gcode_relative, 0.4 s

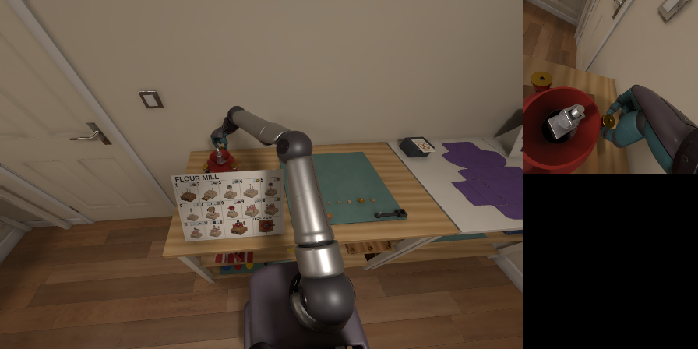R 722 304 160, 0 0 -100, 49 87 0, 12, tips 13 27 124, 16 64 126, 7 45 70, -10 42 62, -21 41 56. Base. Camera 21 149 759, 65 -5 -76, -8 -100 0

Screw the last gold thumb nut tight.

G91 G1 X0.0 Y0.0 Z0.0 A0.0 B0.0 C0.0 S19.4
M100 (thumb) -5.6 -18.6 3.9
M100 (index) 1.0 17.2 3.9
